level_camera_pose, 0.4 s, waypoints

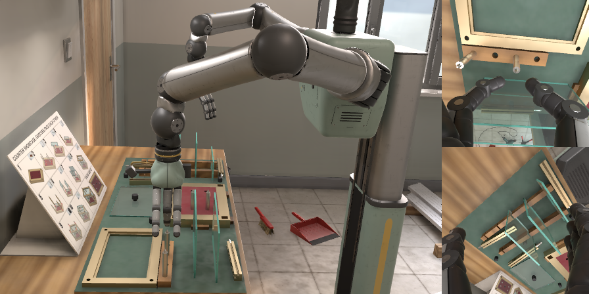R -78 435 1707, 0 100 0, 85 0 -53, 126, tips 0 -75 145, 23 74 147, 0 74 147, -23 74 147. L -101 520 1017, 1 100 0, -8 0 100, 25, tips 0 22 145, 23 -103 129, 0 -21 146, -23 -100 131. Base. Camera 656, 2 32 95, 100 -5 0
R481609677500600500585500447126t500500500i500500500m500500500r500500500 L475630504501600500492500600025t500500500i500500500m500500500r500500500 B500500500

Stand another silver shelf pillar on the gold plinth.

L475644505500600500495500600026r500497498
